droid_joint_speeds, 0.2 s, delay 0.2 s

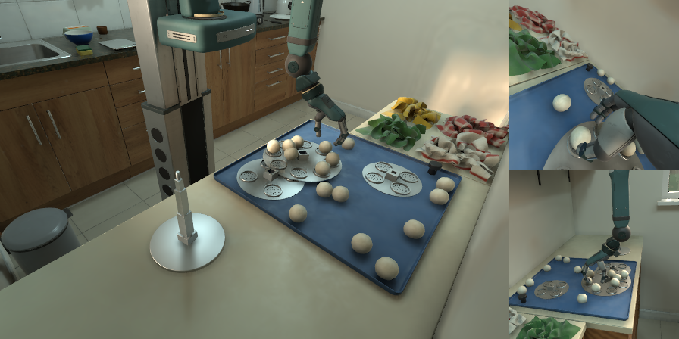R joints 0 55 127 -39 10, 505 20 65, 2 11 -99, 99 -14 0, 49, tips 15 15 124, 21 79 125, 4 79 125. Torso joints 827. Base. Camera 701 -770 494, -40 70 -59, 85 52 3

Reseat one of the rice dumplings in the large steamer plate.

[0.00, 0.13, -0.07, -0.05, 0.00, 0.49, 0.000, 0.000, 0.000, 0.000, 0.000, 0.000, 0.000, 0.000, 0.000, 0.000, 0.000, 0.000, 0.00]
